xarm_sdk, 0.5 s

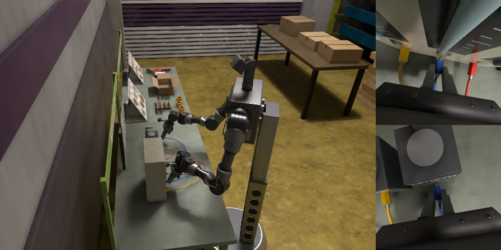R 653 -203 55, 38 17 -91, 40 -92 -1, 15. L 454 257 54, 40 16 -90, 39 -92 0, 17. Base. Camera 15 1670 1429, 19 -82 -54, -97 -24 2
right.set_servo_cartesian([652.7, -202.7, 55.0, -179.5, -24.6, 23.3])
right.set_gripper_position(115)
left.set_servo_cartesian([454.5, 257.0, 54.4, 179.7, -25.3, 23.2])
left.set_gripper_position(131)
base.move(0.0, 0.0, 0.0)

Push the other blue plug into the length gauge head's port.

right.set_servo_cartesian([668.3, -196.4, 53.9, -179.6, -24.8, 23.3])
right.set_gripper_position(69)
left.set_servo_cartesian([471.5, 263.8, 53.9, 179.6, -25.7, 23.4])
left.set_gripper_position(71)
base.move(-0.1, 0.0, 0.0)
